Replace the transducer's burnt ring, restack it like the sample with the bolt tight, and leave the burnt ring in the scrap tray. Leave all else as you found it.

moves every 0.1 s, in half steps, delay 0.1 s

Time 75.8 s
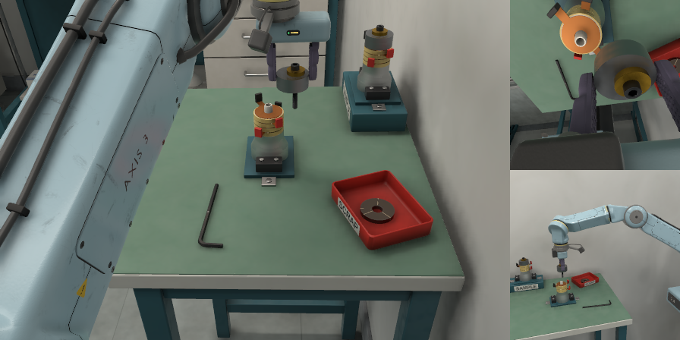C537 R500581426500600500600500497049e481523347

R457474518
R478522509
R492528502
R496510501
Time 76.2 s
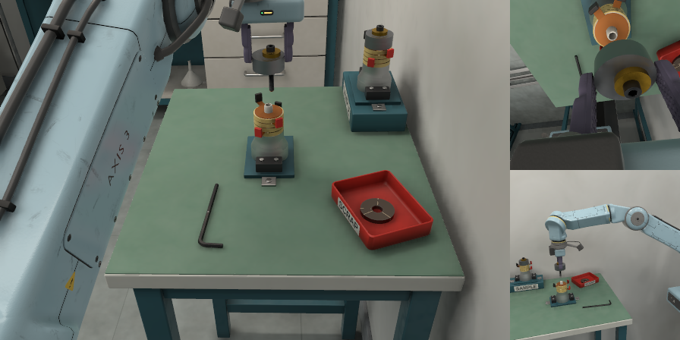C537 R492578429500600500600500497049e475524350

hold
hold
R497512497
R492522496
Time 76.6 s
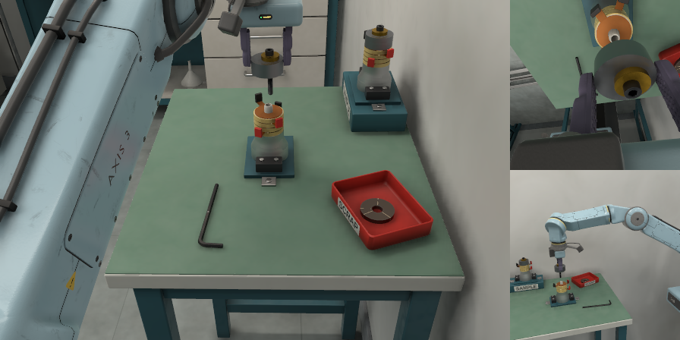C537 R492579429500600500600500497049e475524350

R493524498
R497518499
R499516498
R501514497
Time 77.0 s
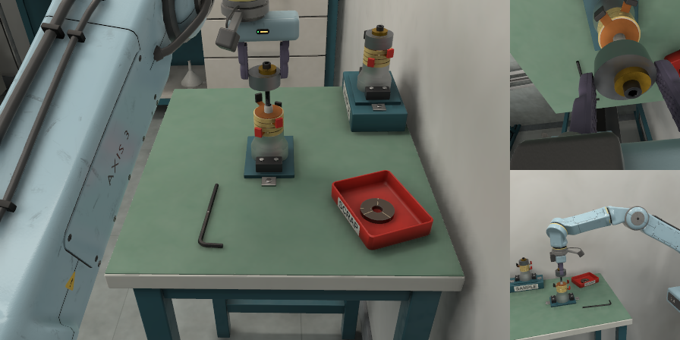C537 R490584429500600500600500497049e475524350

R500508500
R500500500
hold
hold
hold
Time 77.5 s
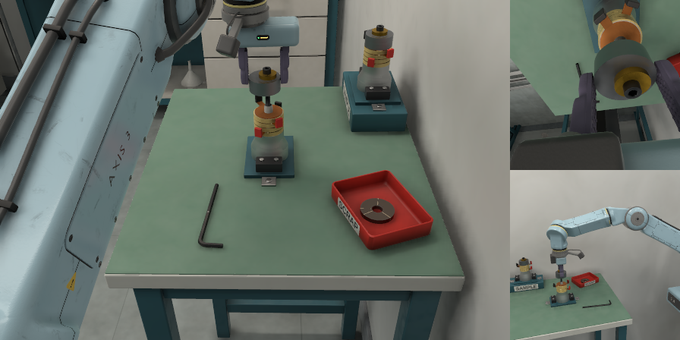C537 R490586429500600500600500497049e475524350

R504516499
R506534498
R504540499
R502532499
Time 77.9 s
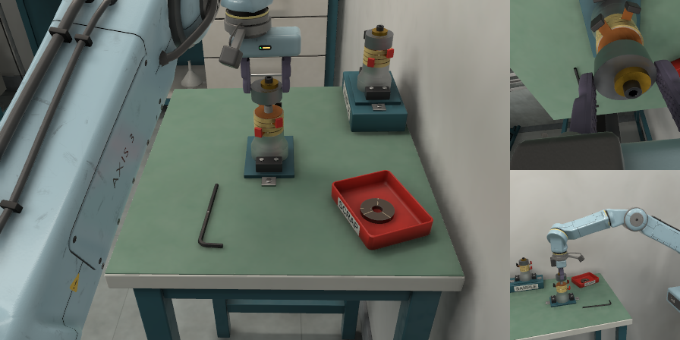C537 R491591429500600500600500497049e476525350

R502520499
R499514498
R499508498
hold
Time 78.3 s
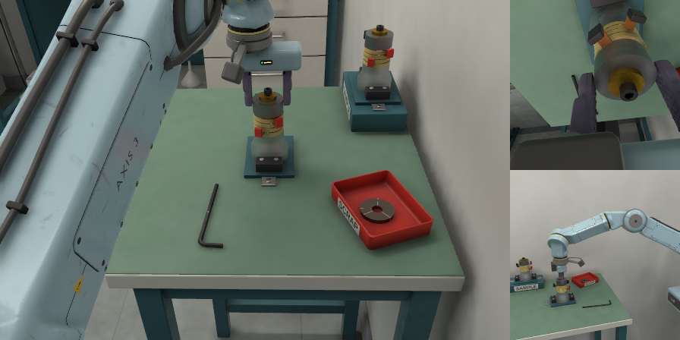C537 R491596429500600500600500497049e477526351

hold
hold
R500500500500500500510
R500500500500500500506
hold
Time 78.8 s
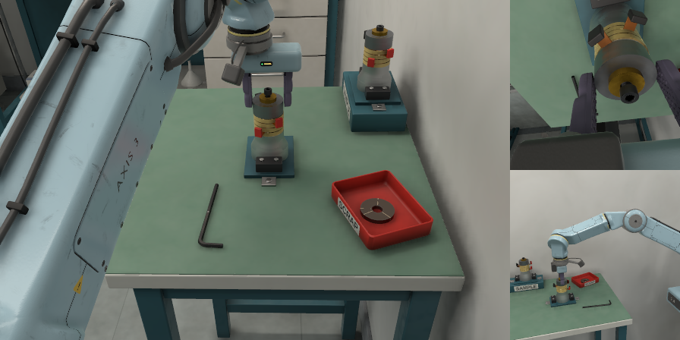C537 R491596429500600500600500497054e477527351

hold
R497500499500500500508
R496500499
R498490501
R504474501
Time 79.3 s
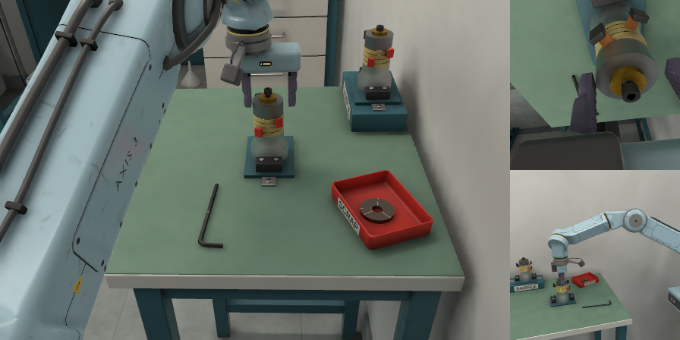C537 R491596428500600500600500497063e477526351

R515470500
R527478500
R527490500500500500460
R515496500500500500460
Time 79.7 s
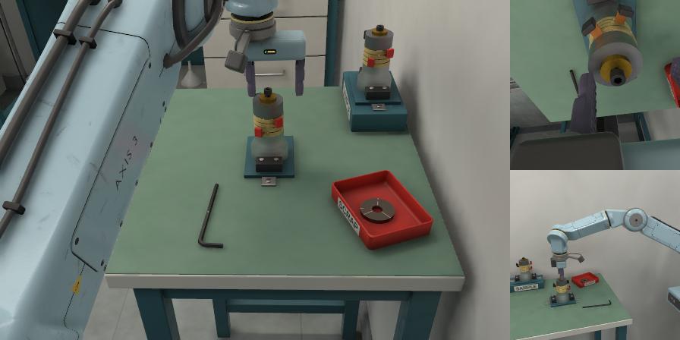C537 R494591429500600500600500497063e477526350

R503498501500500500460
R500500500500500500467
hold
hold
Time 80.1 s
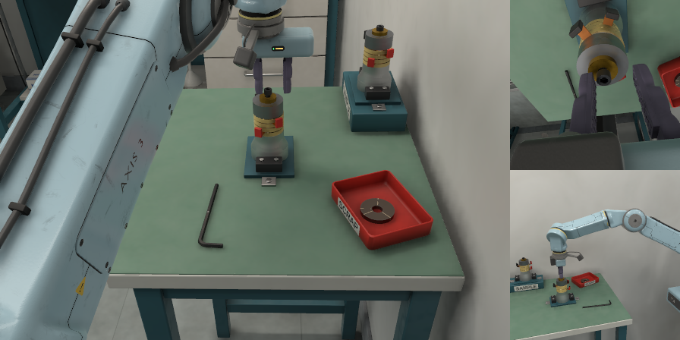C537 R496590429500600500600500497025e478526350

R501500502500500500480
R503502501
R504504499
hold
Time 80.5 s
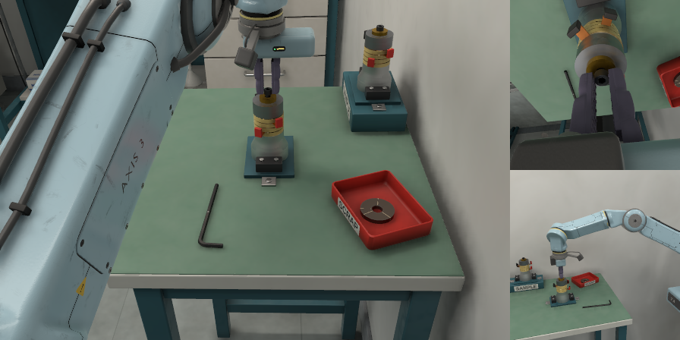C537 R496590429500600500600500497012e478526350

R501506502500520500500
R501506502500558500500e497506505
R501506504499584498500
R501506504499590498500
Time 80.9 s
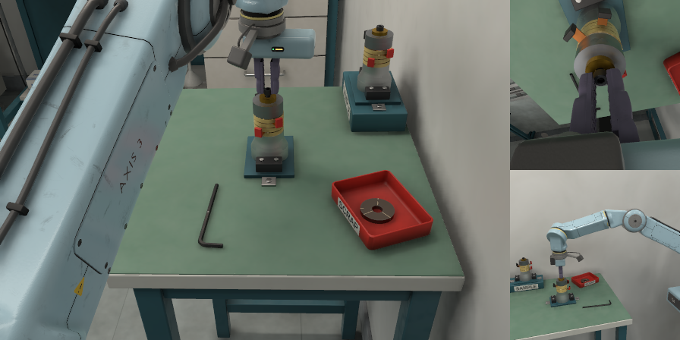C537 R497590429500600501598500478010e478527350

R503506503500592500500
R504506505500592500500
R505506503500594500500
R505506503500590500500
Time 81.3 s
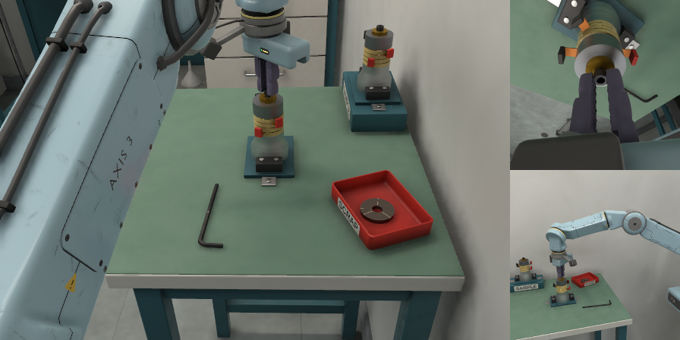C537 R497590430500600500562500421010e475528352

R505506503500590500500
R507506502500592500500
R507506502499572498512
R506506504499538498500
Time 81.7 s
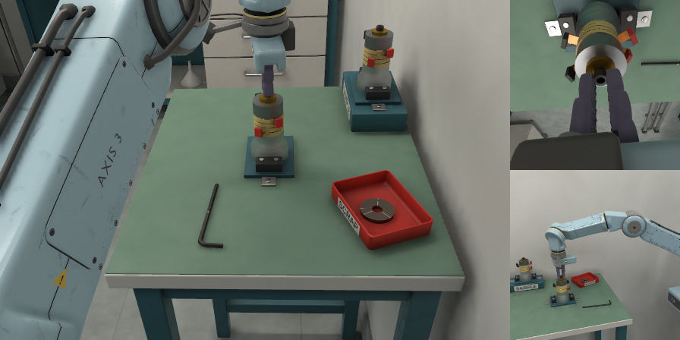C537 R498590430500600500500500400010e472529353

hold
hold
hold
hold
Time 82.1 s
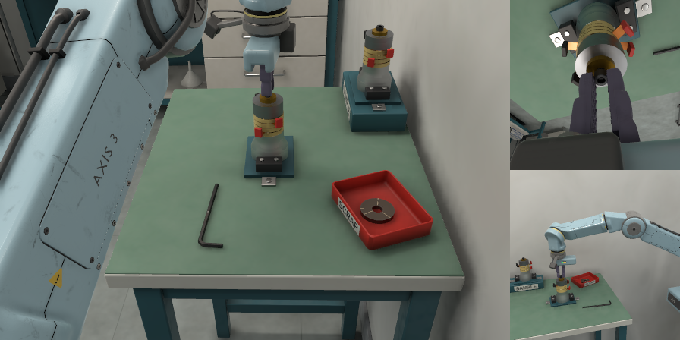C537 R498590430500600500483500401014e472530354

R501502502
hold
hold
hold
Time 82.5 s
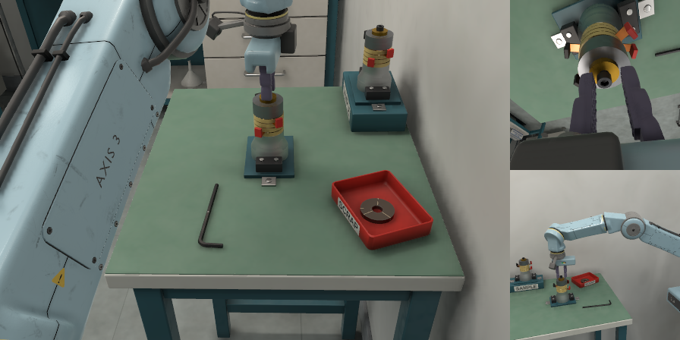C537 R498591431500600500483500401022e472531354

R500472500
R497450497500504500522
R487466479500528500500
R475502462500554500500e474438471
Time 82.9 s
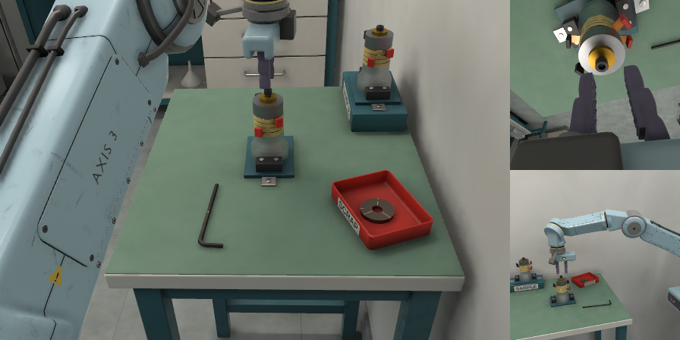C537 R498585430500600500479500402030e472529354

R465530448500570500500
R461548443500578500500
R458560440500584500500
R457562436502588499500
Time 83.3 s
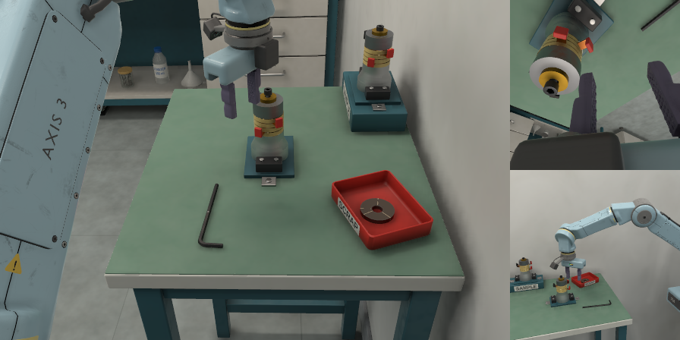C537 R490592419500600500432500426044e464516348

R455564432499592498500
R456564434500590500500
R463558443500580500500
R470546453500566500500
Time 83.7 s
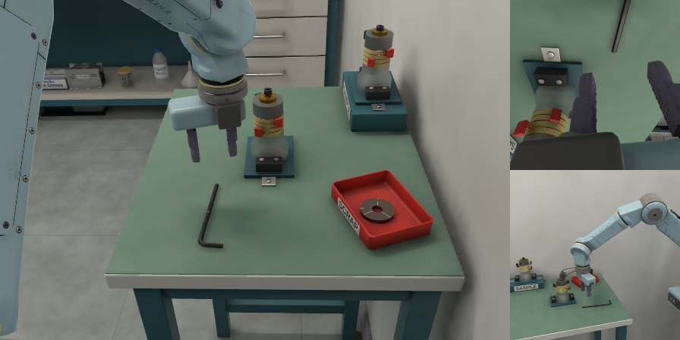C537 R481607405500600500401500484044e451511345

R480530471500542500500
R492512488500516500500
hold
hold
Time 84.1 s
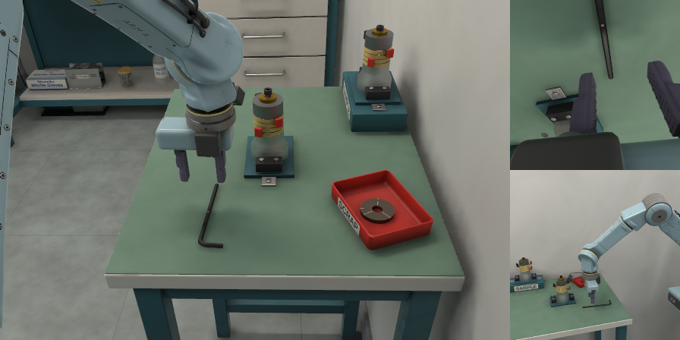C537 R477612399500600500400500510044e445511344

R495520504500502500472
R490542507
R490550507499502498500
R495544504
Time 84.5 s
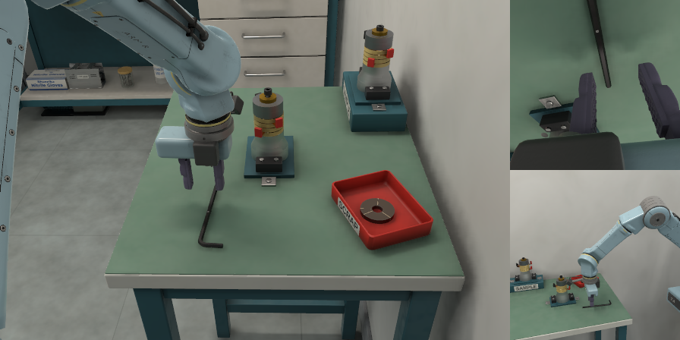C537 R476618400500600500401500511031e445513346

R496530501
R498516501
R498506501
R496502501
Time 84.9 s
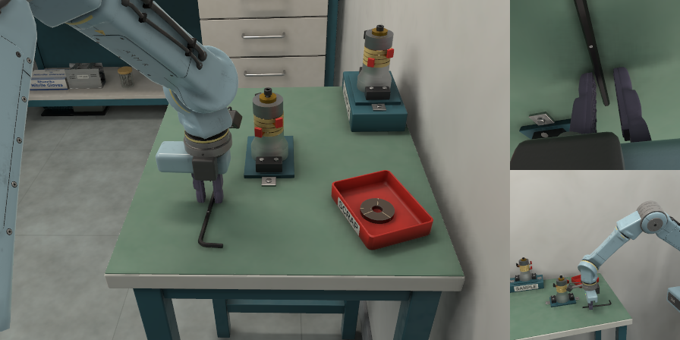C537 R475623401500600500401500511016e444518349

R496502501500500500484
hold
hold
hold
